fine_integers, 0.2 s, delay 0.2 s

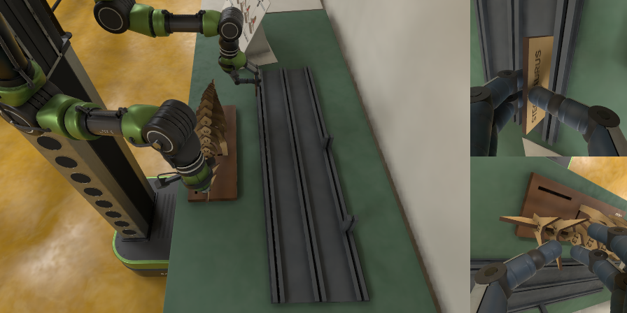R 322 -257 199, -9 45 -89, -43 79 44, 17, tips 0 4 138, 12 46 147, -12 29 147. L 458 193 103, 52 1 -86, -86 -2 -52, 0, tips 0 -10 134, 12 -22 150, -12 -22 150. Base. Camera 451 -653 810, -6 59 -80, 100 0 -7
32186,-25669,19863,-7020,29509,7401,1657,0,393,13849,1152,4608,14671,-1152,2911,14683,45813,19307,10300,-19345,18924,-5292,0,0,-960,13372,1152,-2224,14997,-1151,-2221,15048,0,0,0

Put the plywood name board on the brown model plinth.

32455,-28590,23779,-992,29118,6867,1608,0,434,13882,1152,4547,14671,-1151,2898,14758,39223,12425,19614,-19259,18393,-6123,0,0,-1427,13047,1151,-1202,14733,-1151,-1335,14801,6,-5,-1
